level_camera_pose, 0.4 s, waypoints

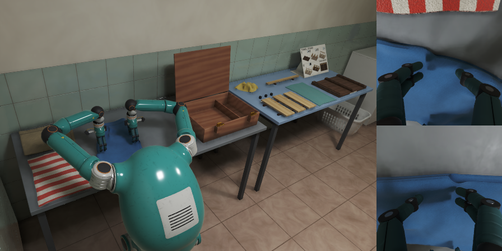R -270 1105 1486, 0 100 2, 49 2 -87, 63, tips 0 -41 146, 12 40 146, -12 40 147. L -444 1109 1381, -1 100 -1, -50 1 87, 64, tips 0 41 146, 12 -40 147, -12 -40 146. Base. Camera 1153, 4 55 83, 100 -8 0
R432776622500600502549502413063t500500500i500500500m500500500 L389777595499600499450501587064t500500500i500500500m500500500 B500500500

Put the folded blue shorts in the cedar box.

R432783621500600501549501413064t500499500i500501500m500501500 L390783596499600499451501587064i500499500m500499500
